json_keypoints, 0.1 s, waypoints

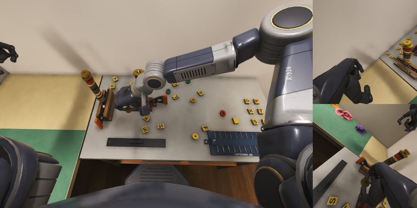R 358 124 902, 0 0 -100, 2 100 0, 10, tips 17 28 107, 18 63 109, 7 43 65, -10 41 57, -21 40 52. L 419 499 1078, -1 -9 -100, -98 18 0, 26, tips 16 -19 107, 16 -75 108, 6 -44 74, -10 -40 66, -21 -39 59. Base. Head 1 60. Camera 100 3 1408, 50 1 -87, 2 -100 0
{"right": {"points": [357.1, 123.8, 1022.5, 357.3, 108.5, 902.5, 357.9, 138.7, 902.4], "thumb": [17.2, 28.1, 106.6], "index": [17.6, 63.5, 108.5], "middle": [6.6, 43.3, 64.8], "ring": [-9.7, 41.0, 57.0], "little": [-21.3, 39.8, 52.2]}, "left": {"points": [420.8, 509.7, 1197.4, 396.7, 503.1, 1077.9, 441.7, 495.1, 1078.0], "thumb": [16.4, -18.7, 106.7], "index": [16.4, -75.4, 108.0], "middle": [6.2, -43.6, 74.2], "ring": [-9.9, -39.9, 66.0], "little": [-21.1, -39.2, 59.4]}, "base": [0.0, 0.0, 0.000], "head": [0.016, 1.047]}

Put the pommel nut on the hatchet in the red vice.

{"right": {"points": [377.6, 118.0, 1072.8, 378.5, 107.7, 952.8, 377.5, 127.7, 952.8], "thumb": [17.0, 30.0, 104.8], "index": [18.7, 56.8, 105.8], "middle": [6.6, 44.4, 63.1], "ring": [-9.8, 41.2, 56.6], "little": [-21.3, 40.8, 51.4]}, "left": {"points": [421.3, 509.7, 1198.3, 397.0, 502.9, 1078.7, 442.3, 494.8, 1078.8], "thumb": [16.2, -19.1, 107.5], "index": [16.8, -75.4, 108.1], "middle": [6.2, -43.7, 73.9], "ring": [-9.9, -39.8, 66.0], "little": [-21.5, -39.3, 58.5]}, "head": [0.024, 1.045]}
